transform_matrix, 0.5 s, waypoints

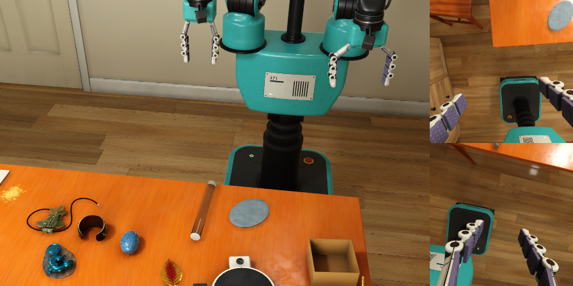R 433 -266 1035, 3 0 -100, -1 -100 0, 64. L 569 154 1053, 3 4 -100, 15 -99 -3, 116. Camera 1697 -52 1659, -80 -11 -59, -14 99 0
right matrix: 1.000 -0.008 0.029 0.433 -0.008 -1.000 -0.001 -0.266 0.029 0.001 -1.000 1.035; gripper: 0.064
left matrix: 0.988 0.151 0.028 0.569 0.150 -0.988 0.036 0.154 0.033 -0.031 -0.999 1.053; gripper: 0.116

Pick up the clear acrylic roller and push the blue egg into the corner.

right matrix: 0.981 -0.037 0.189 0.561 -0.036 -0.999 -0.006 -0.233 0.189 -0.001 -0.982 0.942; gripper: 0.063
left matrix: 0.635 0.768 0.086 0.571 0.735 -0.634 0.241 0.203 0.240 -0.090 -0.967 1.064
